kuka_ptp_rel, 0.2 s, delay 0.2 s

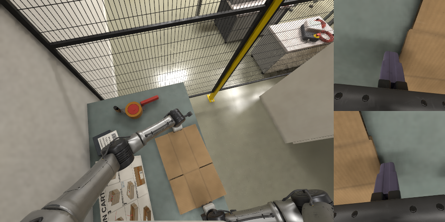R joints 11 47 -112 117 -6 -69 -3, -7 -211 901, 0 0 -100, -94 -34 0, 0. L joints 33 -2 -67 56 31 -75 -15, 444 -49 902, 0 0 -100, -94 -34 0, 0. Torso joints 635. Base. Head 0 69. Camera 216 0 1758, 36 0 -93, 0 -100 0

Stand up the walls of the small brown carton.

R: PTP_REL {A1 -0.20, A2 -0.53, A3 0.18, A4 -1.43, A5 0.05, A6 0.87, A7 0.08}
R: GRIP(0.2)
L: PTP_REL {A1 -0.01, A2 -0.74, A3 0.02, A4 -2.17, A5 -0.01, A6 1.38, A7 -0.63}
